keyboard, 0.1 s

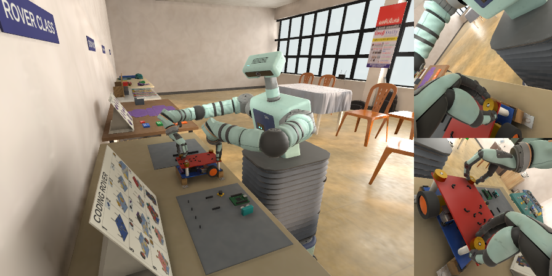R -133 461 985, 0 100 0, 65 0 -76, 22, tips 13 22 104, 20 56 105, 5 57 105. L 47 457 949, 0 100 -1, -16 0 -99, 21, tips 13 -23 105, 20 -57 106, 5 -56 105. Base. Camera 560, 0 35 94, 100 1 0

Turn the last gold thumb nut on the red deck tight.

R> e12 x19 thumb 0 3 -1 index 0 -2 0 middle 0 -1 -1 L> q12 z5 thumb 0 1 0 middle 0 -1 0
